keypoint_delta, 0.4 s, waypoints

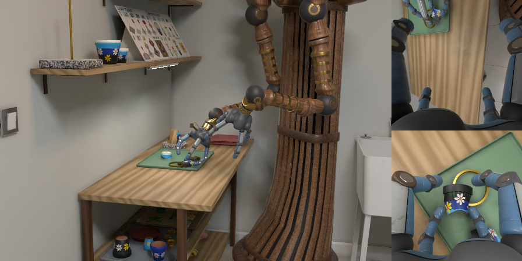R -39 608 2453, -54 76 -36, -10 36 93, 83, tips 0 -51 179, 52 0 179, 0 52 179, -52 0 179. L 152 447 2199, -38 79 48, 87 13 48, 195, tips 0 110 179, 110 0 179, 0 -110 179, -110 0 179. Base. Camera 1459, 0 18 98, 100 -1 0

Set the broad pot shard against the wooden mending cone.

R502502502498510523503491476t500510499i489500499m500489498r511500498 L500500500500500500500500500 B500500500
